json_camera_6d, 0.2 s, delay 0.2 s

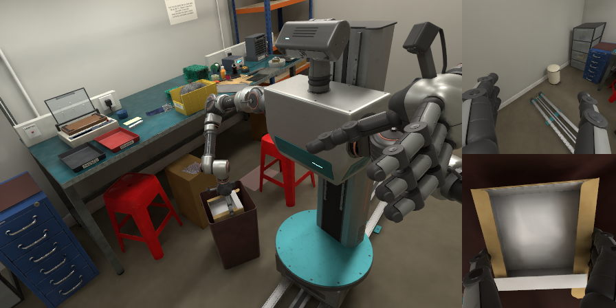R -21 266 1384, 11 85 51, -30 -46 84, 126, tips 0 -85 139, 23 84 140, 0 84 140, -23 84 140. L 132 9 296, -86 52 4, -13 -28 95, 126, tips 0 76 145, 23 -74 147, 0 -74 147, -23 -74 147. Base. Camera 1318, -15 -84 -53
{"right": {"position": [-0.021, 0.266, 1.384], "rotation": [-0.947, 0.244, -0.208, -0.302, -0.460, 0.835], "gripper": 0.126, "thumb": [0.000, -0.085, 0.139], "index": [0.023, 0.084, 0.140], "middle": [0.000, 0.084, 0.140], "ring": [-0.023, 0.084, 0.140]}, "left": {"position": [0.132, 0.009, 0.296], "rotation": [-0.503, -0.809, -0.303, -0.125, -0.279, 0.952], "gripper": 0.126, "thumb": [0.000, 0.076, 0.145], "index": [0.023, -0.074, 0.147], "middle": [0.000, -0.074, 0.147], "ring": [-0.023, -0.074, 0.147]}, "base": [0.000, 0.000, 0.000]}

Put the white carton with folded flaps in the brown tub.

{"right": {"position": [-0.008, 0.338, 1.430], "rotation": [-0.947, 0.241, -0.210, -0.303, -0.462, 0.834], "gripper": 0.126, "thumb": [0.000, -0.061, 0.148], "index": [0.023, 0.073, 0.145], "middle": [0.000, 0.072, 0.146], "ring": [-0.023, 0.069, 0.147]}, "left": {"position": [0.132, 0.009, 0.296], "rotation": [-0.503, -0.810, -0.303, -0.126, -0.279, 0.952], "gripper": 0.126, "thumb": [0.000, 0.076, 0.145], "index": [0.023, -0.074, 0.147], "middle": [0.000, -0.074, 0.147], "ring": [-0.023, -0.074, 0.147]}, "base": [0.000, 0.000, 0.000]}
